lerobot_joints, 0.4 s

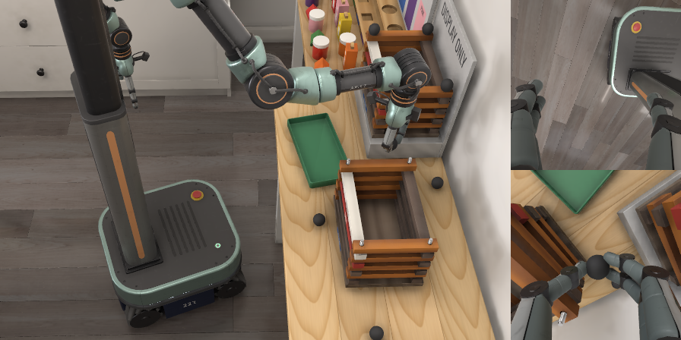R joints 22 23 68 21 -91 -48, 522 -421 950, 0 0 -100, 78 63 0, 18, tips 0 -17 144, 12 17 146, -12 19 146. L joints -41 8 68 13 -27 84, 0 300 677, 0 0 -100, 0 -100 0, 126, tips 0 75 145, 12 -74 147, -12 -74 147. Torso joints 916. Base. Camera -159 -1225 2044, 24 59 -77, 93 -36 1
{"right_j1.pos": 22.2, "right_j2.pos": 23.0, "right_j3.pos": 67.9, "right_j4.pos": 21.1, "right_j5.pos": -91.4, "right_j6.pos": -47.6, "right_grip.pos": 15, "right_thumb_x.pos": 0.0, "right_thumb_y.pos": -17.5, "right_thumb_z.pos": 143.8, "right_index_x.pos": 11.5, "right_index_y.pos": 17.2, "right_index_z.pos": 145.7, "right_middle_x.pos": -11.5, "right_middle_y.pos": 18.9, "right_middle_z.pos": 146.0, "left_j1.pos": -41.0, "left_j2.pos": 7.7, "left_j3.pos": 67.7, "left_j4.pos": 12.7, "left_j5.pos": -27.1, "left_j6.pos": 83.7, "left_grip.pos": 100, "left_thumb_x.pos": 0.0, "left_thumb_y.pos": 75.1, "left_thumb_z.pos": 145.4, "left_index_x.pos": 11.5, "left_index_y.pos": -74.1, "left_index_z.pos": 146.5, "left_middle_x.pos": -11.5, "left_middle_y.pos": -74.1, "left_middle_z.pos": 146.5, "t1.pos": 915.8, "forward.pos": 0.0, "left.pos": 0.0, "turn_left.pos": 0.0}

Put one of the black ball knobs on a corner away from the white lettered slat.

{"right_j1.pos": 32.3, "right_j2.pos": 23.1, "right_j3.pos": 62.8, "right_j4.pos": 19.5, "right_j5.pos": -96.7, "right_j6.pos": -90.9, "right_grip.pos": 3, "right_thumb_x.pos": 0.0, "right_thumb_y.pos": 7.8, "right_thumb_z.pos": 130.5, "right_index_x.pos": 11.5, "right_index_y.pos": -4.7, "right_index_z.pos": 136.7, "right_middle_x.pos": -11.5, "right_middle_y.pos": -3.3, "right_middle_z.pos": 137.0, "left_j1.pos": -41.1, "left_j2.pos": 7.7, "left_j3.pos": 67.7, "left_j4.pos": 12.7, "left_j5.pos": -27.0, "left_j6.pos": 83.7, "left_grip.pos": 100, "left_thumb_x.pos": 0.0, "left_thumb_y.pos": 75.2, "left_thumb_z.pos": 145.4, "left_index_x.pos": 11.5, "left_index_y.pos": -74.1, "left_index_z.pos": 146.5, "left_middle_x.pos": -11.5, "left_middle_y.pos": -74.1, "left_middle_z.pos": 146.5, "t1.pos": 915.7, "forward.pos": 0.1, "left.pos": 0.1, "turn_left.pos": 0.0}
